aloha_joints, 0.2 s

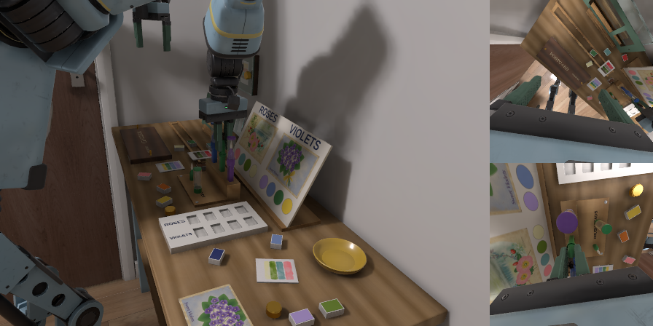R joints -30 131 16 121 95 -43 166, 386 -348 116, 0 0 -100, -92 40 0, 13. L joints 115 11 -80 81 -86 102 -109, 498 14 321, 0 0 -100, 0 -100 0, 110. Torso joints 464. Base. Camera -281 -859 443, 76 50 -41, 57 -82 4
[2.006, 0.195, -1.388, 1.418, -1.501, 1.785, -1.901, 1.00, -0.531, 2.285, 0.279, 2.107, 1.659, -0.748, 2.899, 0.12, 0.464, 0.000, 0.000, 0.000]

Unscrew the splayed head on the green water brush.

[2.006, 0.195, -1.388, 1.417, -1.501, 1.785, -1.902, 1.00, -0.537, 2.272, 0.292, 2.106, 1.654, -0.762, 2.609, 0.00, 0.464, 0.000, 0.000, 0.000]
